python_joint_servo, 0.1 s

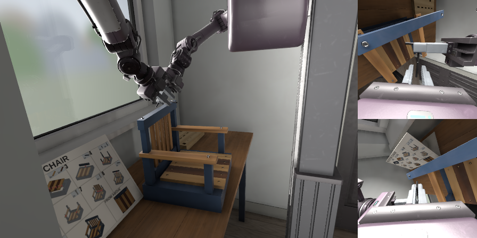R joints 84 51 -114 120 -22 -6 -15, 412 -5 387, 18 69 -70, -25 -66 -71, 4. L joints 95 47 -121 115 -30 23 -40, 361 21 398, -24 -67 -70, -24 -66 71, 20. Torso joints 948. Base. Camera 12 694 546, 41 -87 -29, -91 -41 -7
right.servo_j([1.467, 0.899, -1.983, 2.102, -0.384, -0.103, -0.256])
right.gripper.move(0.004)
left.servo_j([1.662, 0.819, -2.118, 2.009, -0.517, 0.401, -0.697])
left.gripper.move(0.020)
torso.move(0.948)
base.move(0.000, 0.000, 0.000)

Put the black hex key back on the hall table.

right.gripper.move(0.000)
left.servo_j([1.653, 0.810, -2.117, 2.004, -0.512, 0.393, -0.696])
